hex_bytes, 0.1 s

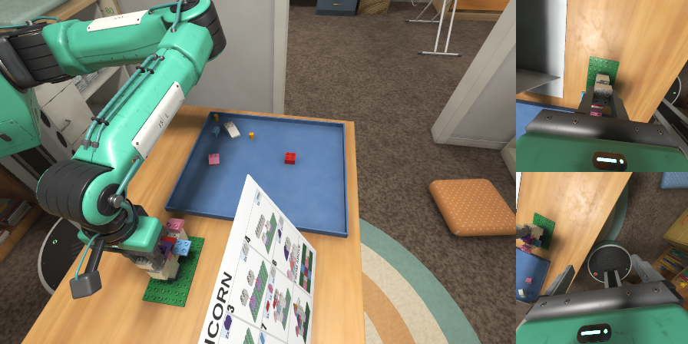R -506 296 137, 0 100 0, -87 0 -49, 110. L -219 467 190, 1 100 0, -99 1 15, 31. Base. Camera 1398, -2 77 64, 100 3 0

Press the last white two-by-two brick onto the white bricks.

8008008008008008000007F27FD84B7EE804800FFF800800800
